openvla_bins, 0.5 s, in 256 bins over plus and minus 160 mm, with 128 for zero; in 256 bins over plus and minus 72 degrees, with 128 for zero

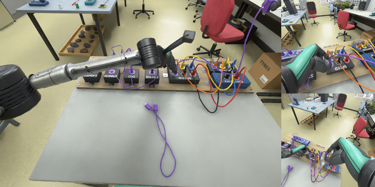R 303 -211 287, -46 57 68, 0 -77 64, 2, tips 13 35 125, 15 59 126, 7 45 65, -10 42 58, -22 41 53. L 139 -101 512, 56 46 68, 4 81 -58, 2, tips 13 -35 124, 15 -59 127, 6 -44 65, -10 -43 58, -22 -41 52. Base. Head 0 40. Camera 399, 0 -64 -77

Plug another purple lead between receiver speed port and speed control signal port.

128 128 128 128 128 128 0 128 128 128 128 128 128 128 128 128 128 128 128 128 128 128 128 130 131 128 128 128 0 127 126 127 129 131 127 128 127 127 128 128 127 128 128 128 128 128 128 128 128
